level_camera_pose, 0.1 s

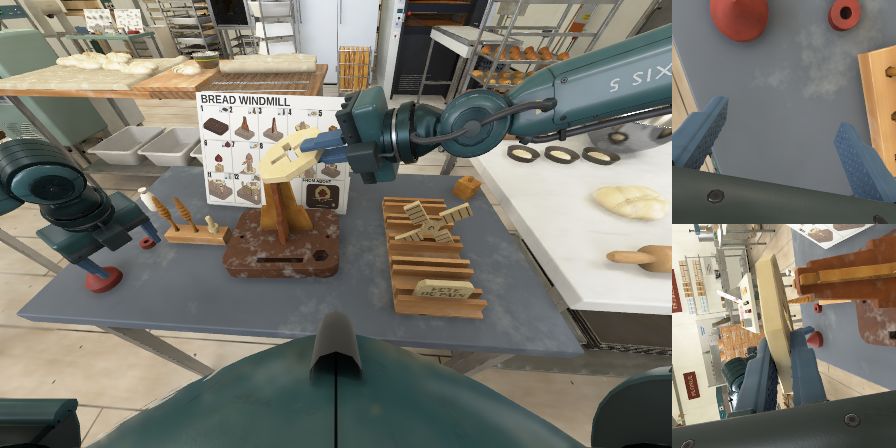R -36 169 318, -86 35 36, 40 92 6, 12. L -403 353 262, -22 97 13, 51 -1 86, 86. Base. Head 0 46. Camera 449, 0 72 69, 100 0 0
R491542330414535536540592506012 L399588316478597513551499586086 B500500500 E500500

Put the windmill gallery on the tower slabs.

R487544332415524547529596503000 E500499
